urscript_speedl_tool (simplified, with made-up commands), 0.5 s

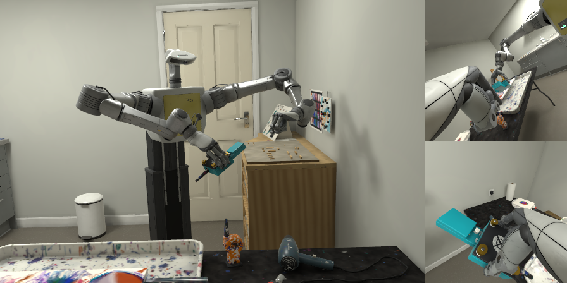R 10 347 1434, 42 86 27, 55 0 -84, 86, tips 11 1 134, 26 104 137, 7 103 136, -11 104 132. L 264 286 1638, -48 82 -32, 68 57 45, 0, tips 23 -48 87, 19 -51 134, 7 -47 80, -11 -43 71. Base. Camera 1437, -1 18 98, 100 4 0

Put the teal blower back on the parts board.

right: speedl(in_tool([0.000, 0.000, 0.000, 0.00, 0.00, 0.00]), a=5)
right: rq_move(80)
right: set_thumb([0.000, 0.000, 0.000])
right: set_index([0.000, 0.000, 0.000])
right: set_middle([0.000, 0.000, 0.000])
right: set_ring([0.000, 0.000, 0.000])
left: speedl(in_tool([0.000, 0.000, 0.000, 0.00, 0.00, 0.00]), a=5)
left: rq_move(255)
left: set_thumb([0.000, 0.000, 0.000])
left: set_index([0.000, 0.000, 0.000])
left: set_middle([0.000, 0.000, 0.000])
left: set_ring([0.000, 0.000, 0.000])
set_base([-0.015, 0.010, 0.031])
